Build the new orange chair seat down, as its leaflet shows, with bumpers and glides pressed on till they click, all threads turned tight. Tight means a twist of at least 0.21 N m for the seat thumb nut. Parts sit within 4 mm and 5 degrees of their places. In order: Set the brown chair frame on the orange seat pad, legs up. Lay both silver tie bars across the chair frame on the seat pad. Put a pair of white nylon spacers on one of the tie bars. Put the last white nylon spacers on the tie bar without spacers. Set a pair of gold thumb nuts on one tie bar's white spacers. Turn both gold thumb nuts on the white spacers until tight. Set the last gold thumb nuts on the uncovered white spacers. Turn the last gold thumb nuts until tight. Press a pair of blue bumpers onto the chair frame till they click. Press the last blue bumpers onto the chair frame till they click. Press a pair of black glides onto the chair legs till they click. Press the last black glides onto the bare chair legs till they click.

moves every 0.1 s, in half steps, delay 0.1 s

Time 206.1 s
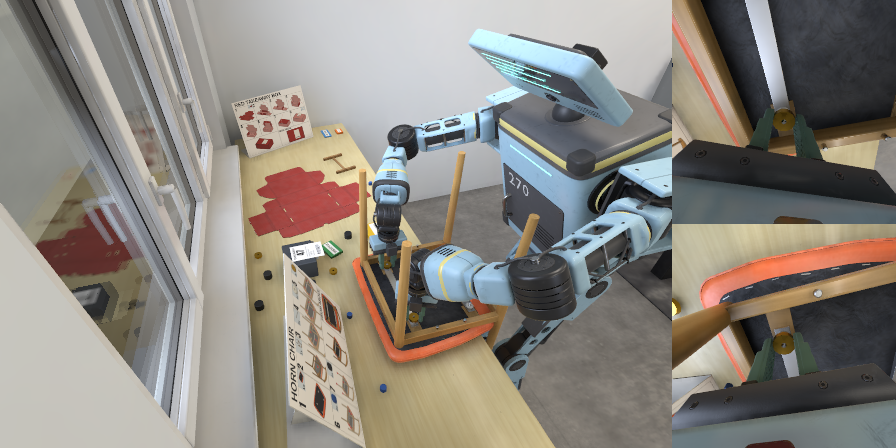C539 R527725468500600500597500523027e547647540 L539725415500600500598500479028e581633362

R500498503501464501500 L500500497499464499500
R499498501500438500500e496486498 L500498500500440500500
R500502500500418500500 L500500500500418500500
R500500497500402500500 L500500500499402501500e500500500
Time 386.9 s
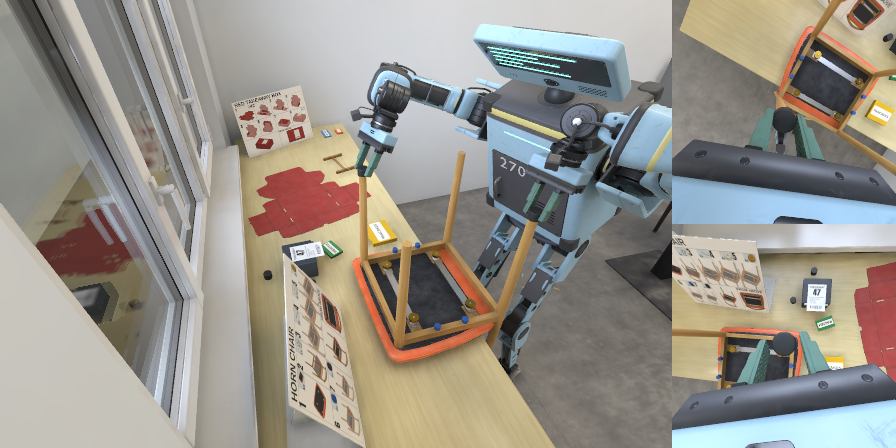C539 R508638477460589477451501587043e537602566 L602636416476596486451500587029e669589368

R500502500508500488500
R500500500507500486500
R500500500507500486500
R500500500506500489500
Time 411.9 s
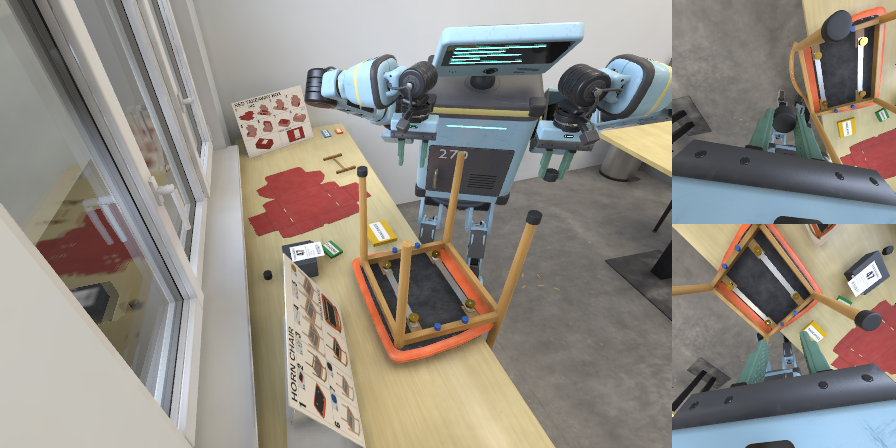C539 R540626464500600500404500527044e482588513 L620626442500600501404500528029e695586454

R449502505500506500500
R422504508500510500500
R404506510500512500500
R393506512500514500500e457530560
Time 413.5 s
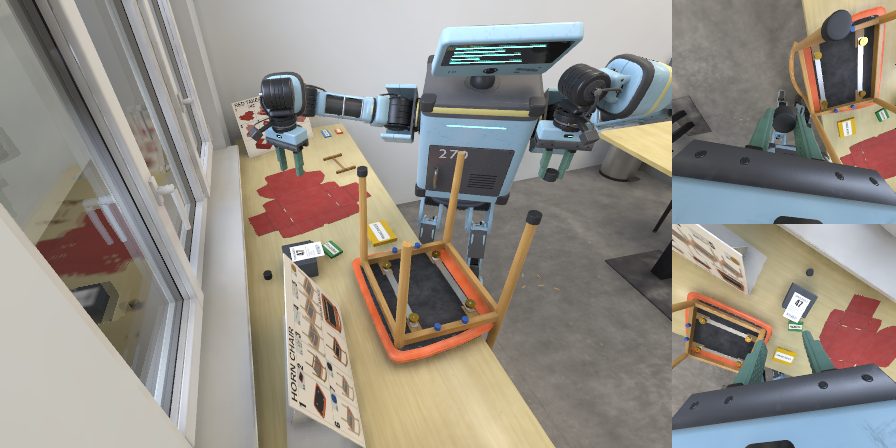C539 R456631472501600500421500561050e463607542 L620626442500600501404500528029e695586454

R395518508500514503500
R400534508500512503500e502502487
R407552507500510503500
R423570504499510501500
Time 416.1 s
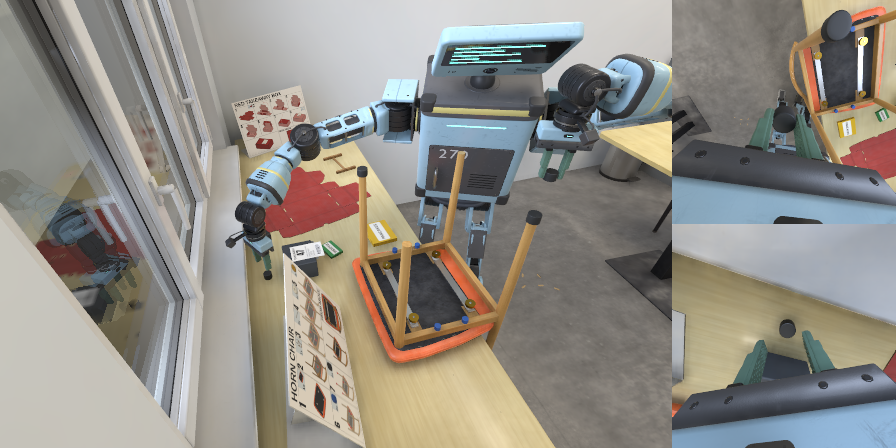C539 R421723474500600500431500572050e464638532 L620626442500600501404500528029e695586454

R502542509
R501544507500502500500
R502542506
R503538503
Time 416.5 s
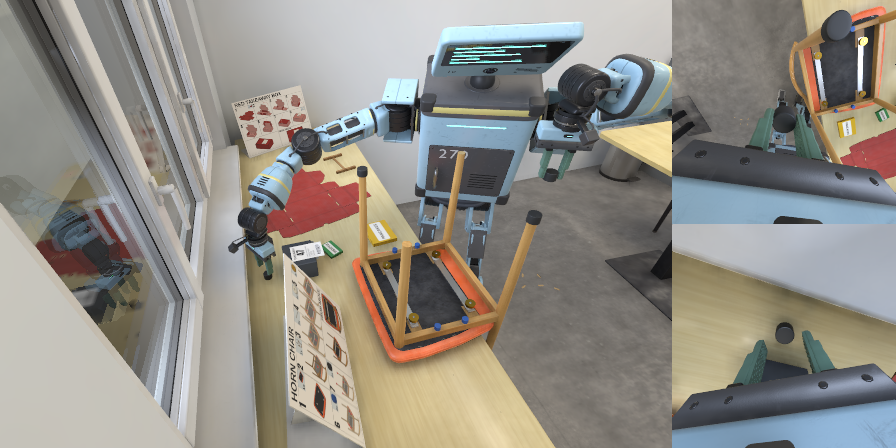C539 R421731476500600500431500572050e465642531 L620626442500600501404500528029e695586454

R500532503
R500524500
R500512500
R500504500
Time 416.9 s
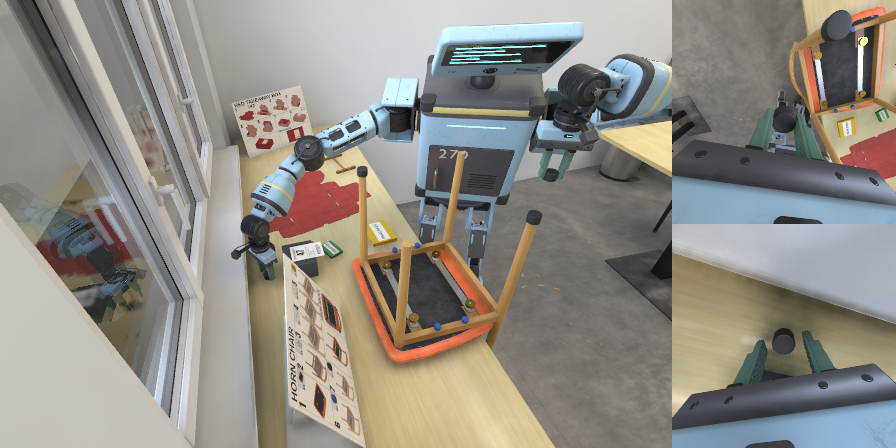C539 R422738476500600500431500573050e466647528 L620626442500600501404500528029e695586454

hold
hold
R500502500500498500460
R501506499500498500460
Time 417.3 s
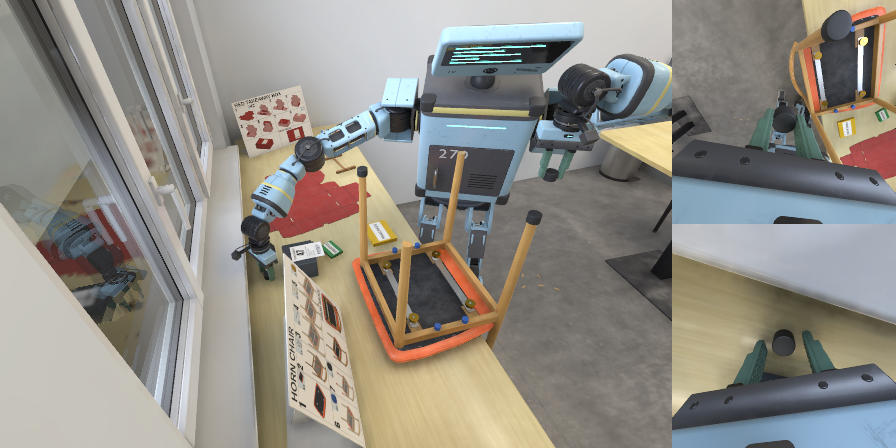C539 R422739476500600500431500573050e467647528 L620626442500600501404500528029e695586454

R501504499500500500460
R500502500500500500467
hold
hold
hold
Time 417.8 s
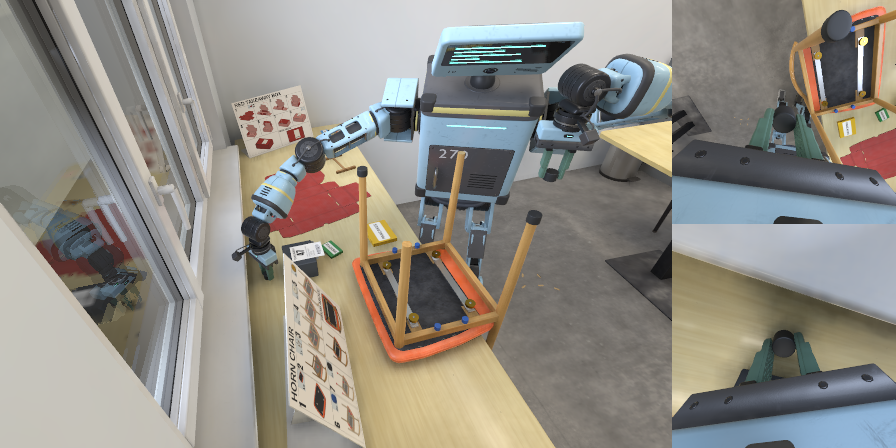C539 R422739476500600500431500572029e467648528 L620626442500600501404500528029e695586454

hold
R500478500
R500454500e486460523
R501436501e481452527
R503428500500500500500e484454530
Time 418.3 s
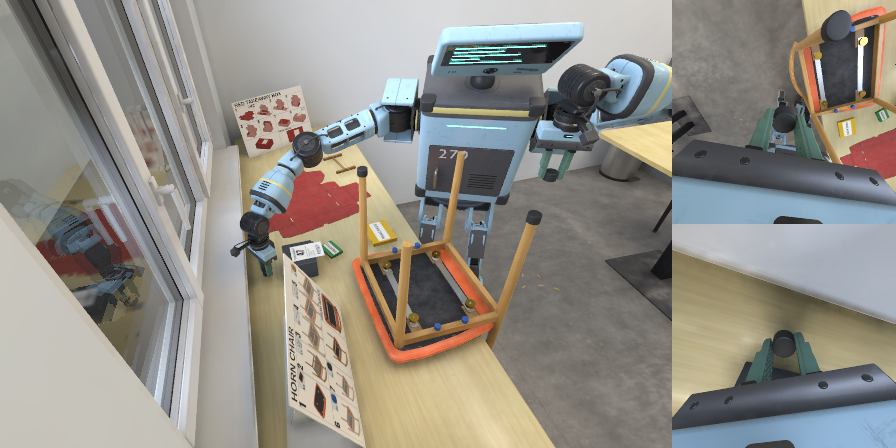C539 R422733476500600500431500572029e465644530 L620626442500600501404500528029e695586454

R500418500
R500408500
R501400501
R503394500
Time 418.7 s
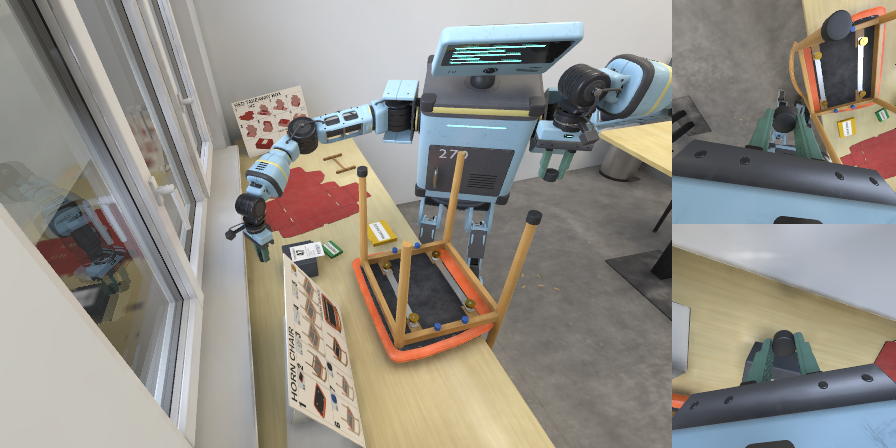C539 R422714476499600500431500572029e462634537 L620626442500600501404500528029e695585454

R503394500
R501394499e496466514
R501394499e498462507
R500394500
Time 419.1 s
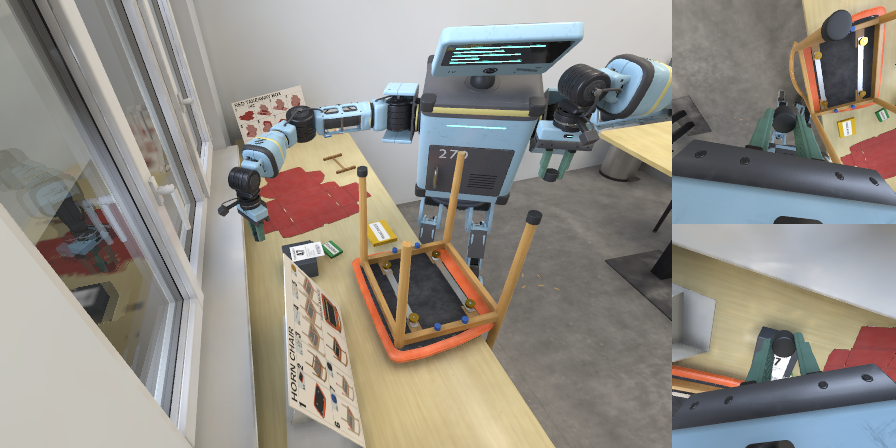C539 R422690476499600499431500572029e460626543 L620626442500600501404500528029e695586454

R500392500
R500394500
R501394499
R504394499
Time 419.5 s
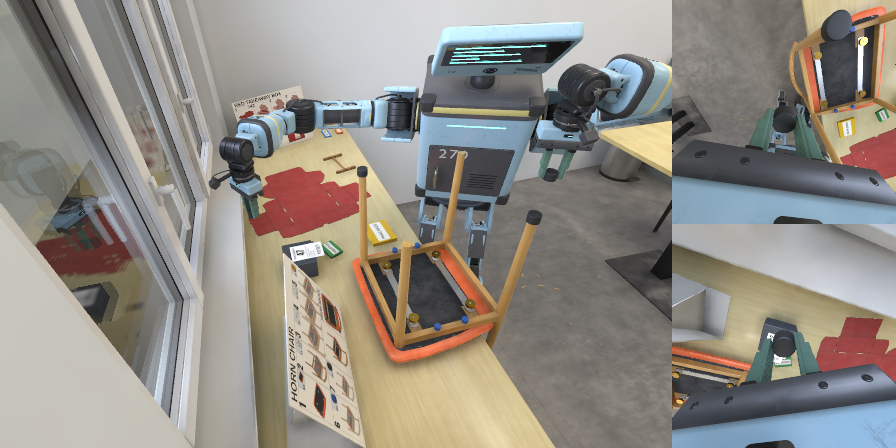C539 R422666476499600499431500572029e461620544 L620626442500600501404500528029e695586454

R511394498501498499500
R521396497e509458486
R541408495500494500500
R563420493500492500500
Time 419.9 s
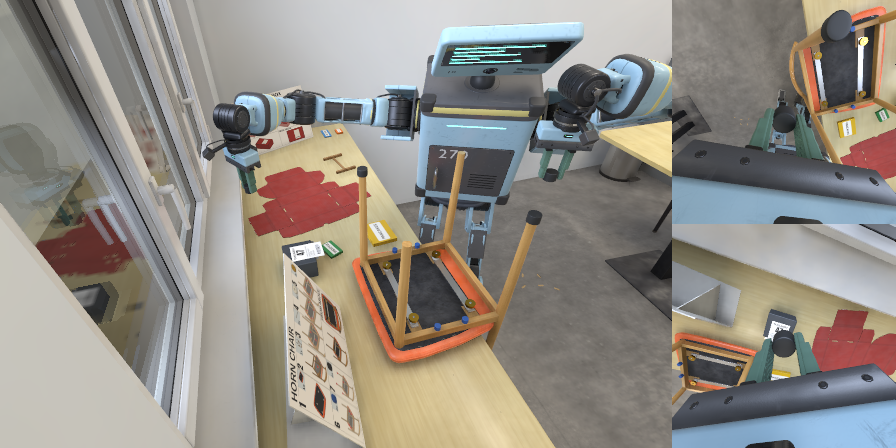C539 R426643476500600500430500571029e462612541 L620626442500600501404500528029e695586454

R583440491500490500500
R597460489501488499500
R604478488501486499500
R607490488501486499500e501496507
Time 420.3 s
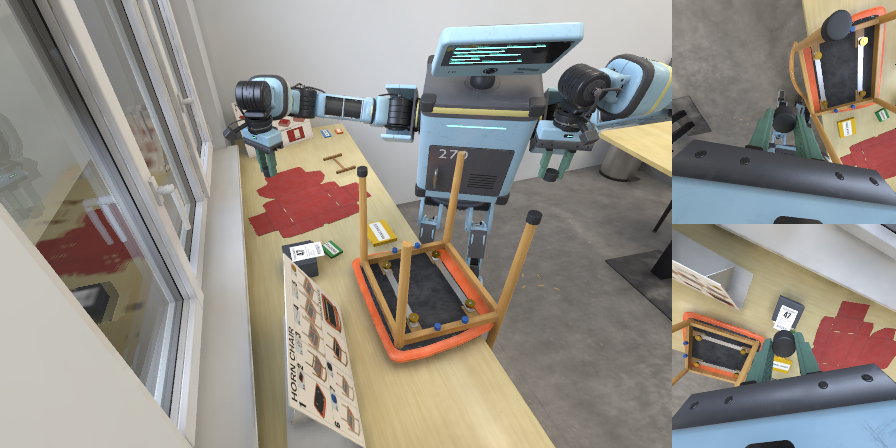C539 R445632474499600500424499565029e463608543 L620626442500600501404500528029e695586454

R607496488500486497500e502490506
R607496488500486497500
R608498487500486497500
R608498487500486500500
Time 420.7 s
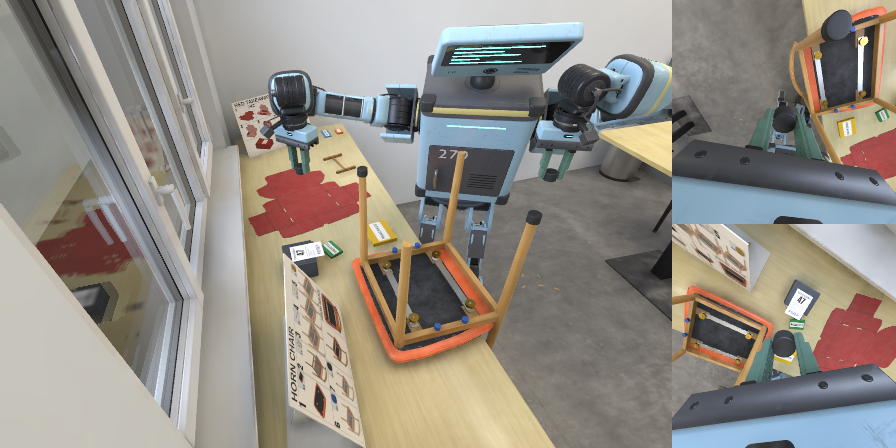C539 R468630472499600500417499556029e463607543 L620626442500600501404500528029e695586454

R610496486500486500500
R610496486500486497500e512480468
R610496486500486497500e517474461
R608496487500486497500e520472459
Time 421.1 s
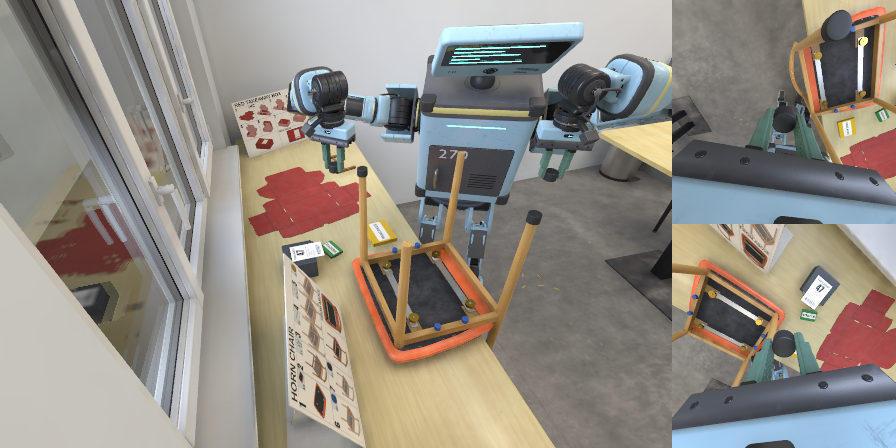C539 R492629470499600500412499548029e465603538 L620626442500600501404500528029e695586454

R608498487500486497500e523474453
R608496487499486499500e527472449
R607496485500486500500e533470444
R607494485501486499500e539468441
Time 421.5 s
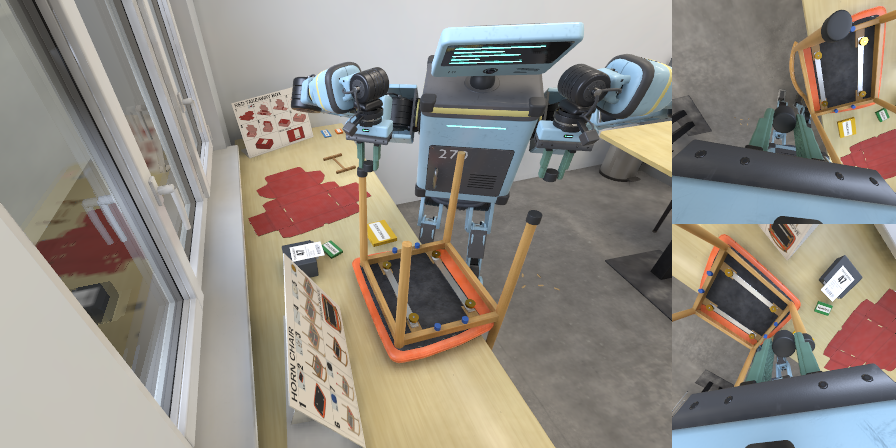C539 R515628467499600499407499538029e470597528 L620626442500600501404500528029e695586454

R603496489501488499500e542470444
R593496490499488499500
R570496492499490499500
R546498494
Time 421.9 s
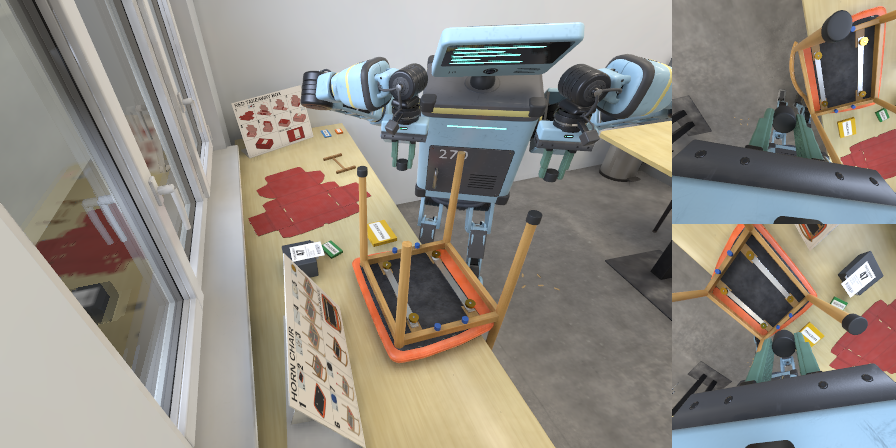C539 R536627465499600500404499529029e479591516 L620626442500600501404500528029e695586454

R523500496
R507500499500498500500
hold
hold
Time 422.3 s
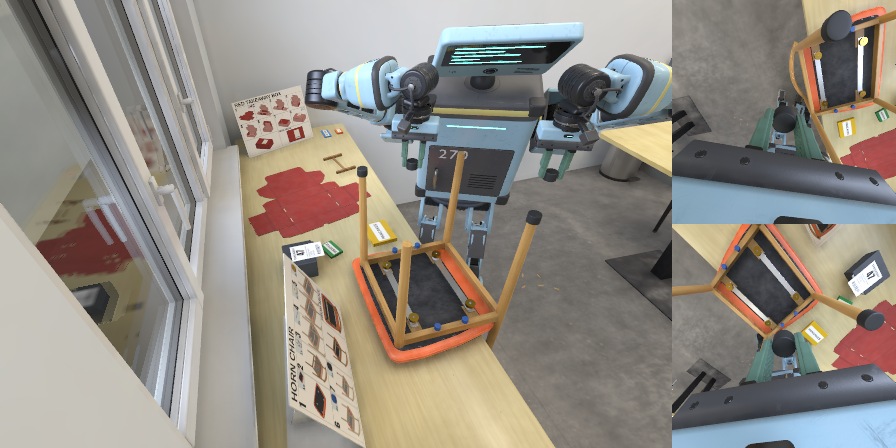C539 R541627464499600500404499527029e482589512 L620626442500600501404500528029e695586454

hold
B500501498
B500504494
B501507490
B501509486
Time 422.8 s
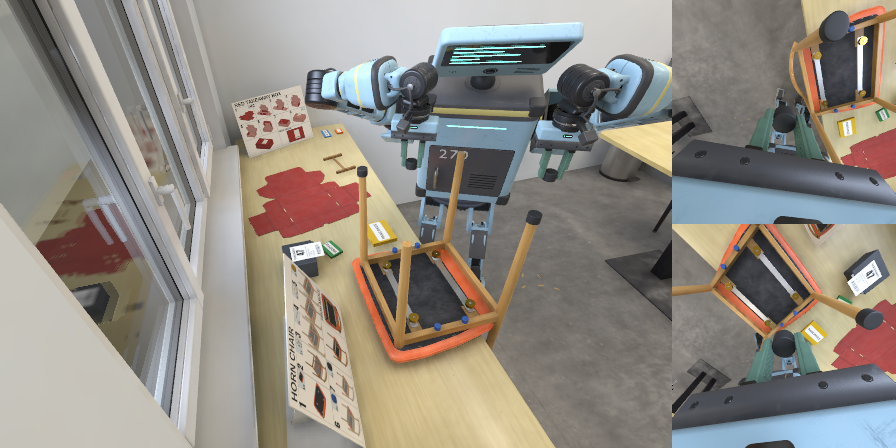C539 R541627465499600500404499528029e483589513 L619626441500600501404500529029e695586453

B501512482
B501515478
B502517475
B502519471
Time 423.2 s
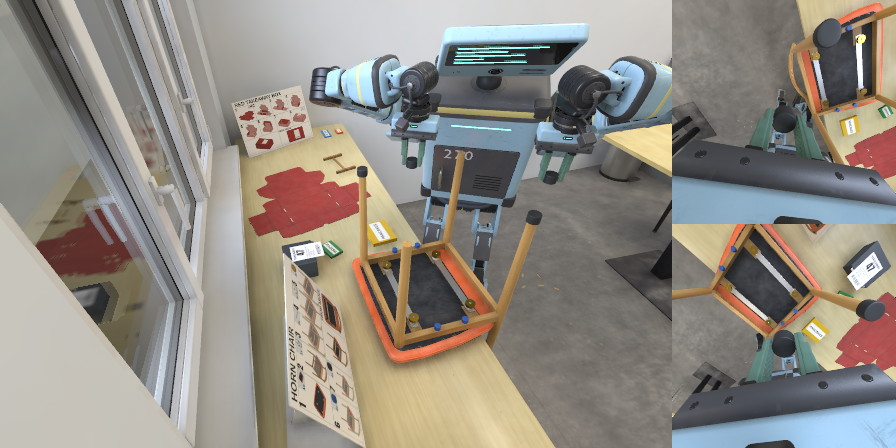C539 R541627467499600500406499534029e486589517 L618626439500600501406500535029e694586447

B503522467
B503525464
B503526461
B503528458
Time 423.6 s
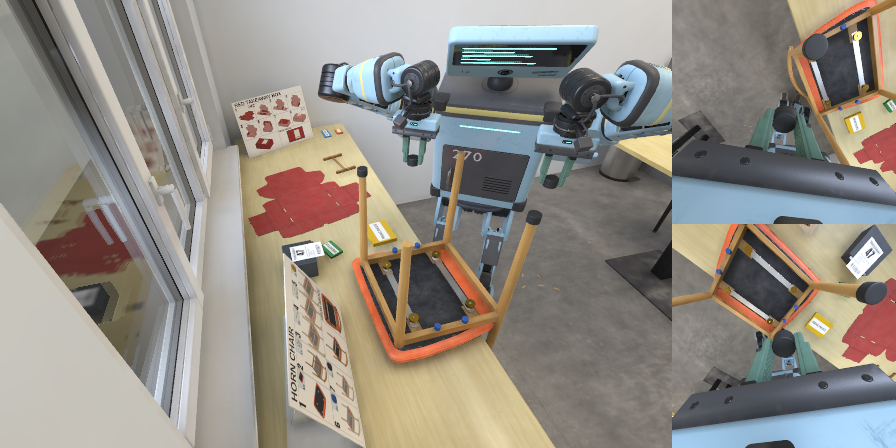C539 R543627470499600500410499543029e492589525 L617626434500600501410500544029e693586435

B504530456
B504532453
B505533450
B505535448
